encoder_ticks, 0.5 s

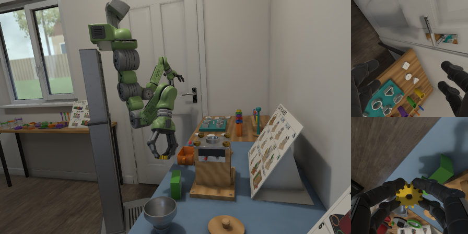R joints 68 -2 26 101 109 133 40, 159 -640 146, -23 -40 -89, 94 16 -32, 10, tips 19 -14 144, 18 12 144, -18 21 146, -18 -22 146. L joints 29 -5 60 91 125 142 -56, 512 430 328, 52 28 -81, 71 38 59, 98, tips 19 57 147, 18 -57 147, -18 -57 147, -18 57 147. Torso joints 748. Base. Camera 49 -1425 466, 21 95 -21, 97 -24 -8
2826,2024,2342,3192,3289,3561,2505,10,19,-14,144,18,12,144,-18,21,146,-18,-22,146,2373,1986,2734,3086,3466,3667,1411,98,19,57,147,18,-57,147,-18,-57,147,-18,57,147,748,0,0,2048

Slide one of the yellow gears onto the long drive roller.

2611,1917,2341,3230,3157,3421,2338,0,19,-11,143,18,7,142,-18,6,140,-18,-6,140,2373,1986,2734,3086,3467,3668,1411,98,19,57,147,18,-57,147,-18,-57,147,-18,57,147,748,0,0,2048
